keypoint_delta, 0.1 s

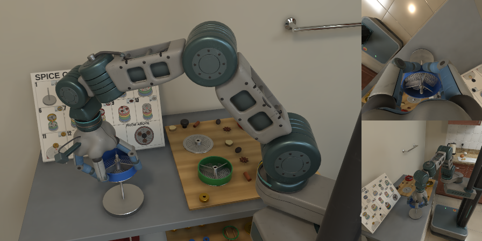R -204 585 630, 5 100 7, -23 -6 97, 83, tips 0 -17 156, 16 0 156, 0 85 158, -87 0 158. Base. Camera 744, -1 56 83, 100 1 0

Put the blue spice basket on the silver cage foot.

R500535500496500515503501485t499502500i494504497m496483503r518505504
